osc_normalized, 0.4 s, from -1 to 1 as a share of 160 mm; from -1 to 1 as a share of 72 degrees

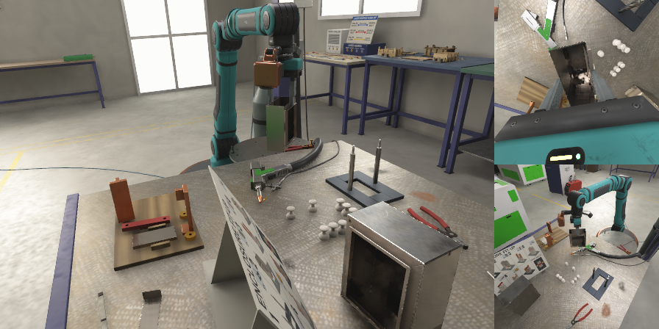R 800 36 332, 0 -1 -100, 64 77 0, 54. Camera 1716 -324 562, -88 24 -40, 28 96 -5

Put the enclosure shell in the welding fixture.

[0.108, 0.628, 0.090, 0.001, -0.006, 0.236, 0.21]
